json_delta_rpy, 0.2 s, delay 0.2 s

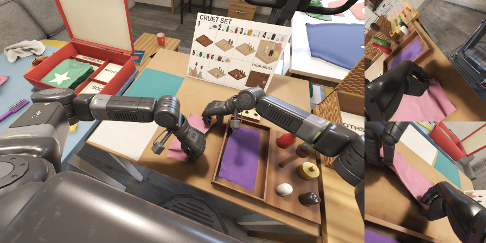R 475 42 17, -1 -1 -100, 9 100 -1, 16, tips 15 31 125, 21 62 125, 4 61 125, -13 61 121, -28 63 109. L 299 85 45, 1 14 -99, 3 99 14, 0, tips 16 -45 122, 21 -58 126, 4 -54 124, -13 -51 122, -28 -53 110. Base. Head 20 54. Camera 81 26 607, 51 20 -84, 34 -94 -1

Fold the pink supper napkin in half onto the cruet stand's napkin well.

{"right": {"grip": 0.03, "thumb": {"thumb_x": -0.9, "thumb_y": 4.1, "thumb_z": 0.0}, "index": {"index_x": 0.0, "index_y": -4.2, "index_z": 0.0}, "middle": {"middle_x": 0.0, "middle_y": -2.4, "middle_z": 0.1}, "ring": {"ring_x": 0.0, "ring_y": -2.3, "ring_z": 0.0}, "little": {"little_x": -0.1, "little_y": -2.2, "little_z": 0.0}}}
